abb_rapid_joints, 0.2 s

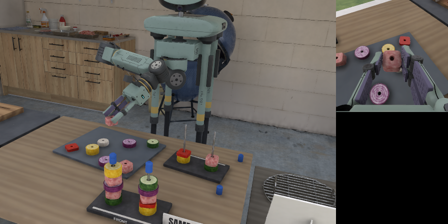R joints 55 110 -82 121 -123 97 99, 785 -51 126, 67 -45 -58, -56 -83 0, 36. Torso joints 585. Base. Camera 1672 428 526, -89 -28 -35, -31 95 5
MoveAbsJ [55.3,109.7,-81.9,121.3,-122.6,96.6,98.9], vmax, fine, tool0;
g_MoveTo 35.5;
Set_torso [584.9];
Set_base [0.0,0.0,0.0];

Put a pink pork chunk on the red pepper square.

MoveAbsJ [50.5,110.9,-79.6,120.5,-120.6,97.0,97.2], vmax, fine, tool0;
g_MoveTo 32.5;
Set_base [-0.1,0.0,0.0];
